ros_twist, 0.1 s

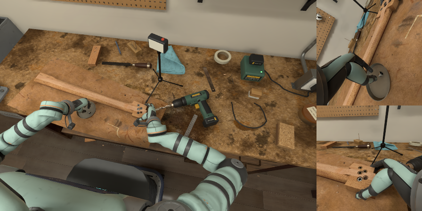R 423 -39 24, 16 69 -71, 97 -23 1, 67, tips 12 -1 105, 18 79 106, 3 78 106. L 381 236 40, 9 19 -98, -91 42 0, 5, tips 12 -27 105, 13 -51 105, 5 -37 62. Base. Camera 119 -211 750, 44 12 -89, 20 -98 -4

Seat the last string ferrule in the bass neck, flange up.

right_twist: {linear: {x: 0.000, y: 0.000, z: 0.000}, angular: {x: 0.00, y: 0.00, z: 0.00}}
right_gripper: {position: 0.052}
right_thumb: {thumb_x: 0.000, thumb_y: 0.000, thumb_z: 0.000}
right_index: {index_x: 0.000, index_y: 0.000, index_z: 0.000}
right_middle: {middle_x: 0.000, middle_y: 0.000, middle_z: 0.000}
left_twist: {linear: {x: 0.000, y: 0.000, z: 0.000}, angular: {x: 0.00, y: 0.00, z: 0.00}}
left_gripper: {position: 0.008}
left_thumb: {thumb_x: 0.000, thumb_y: 0.000, thumb_z: 0.000}
left_index: {index_x: 0.000, index_y: 0.000, index_z: 0.000}
left_middle: {middle_x: 0.000, middle_y: 0.000, middle_z: 0.000}
cmd_vel: {linear: {x: 0.000, y: 0.000}, angular: {z: 0.00}}
